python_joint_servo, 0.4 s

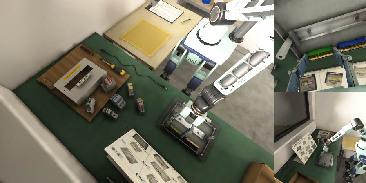R joints -46 47 -32 109 62 13 -32, 583 167 41, 42 0 -91, 0 100 0, 79. Torso joints 410. Base. Camera 830 46 755, -36 -23 -91, -63 77 6
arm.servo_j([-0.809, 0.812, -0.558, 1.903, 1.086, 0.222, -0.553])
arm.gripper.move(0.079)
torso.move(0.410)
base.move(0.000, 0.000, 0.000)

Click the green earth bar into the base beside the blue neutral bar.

arm.servo_j([-0.784, 0.858, -0.541, 1.865, 1.086, 0.234, -0.550])
arm.gripper.move(0.069)
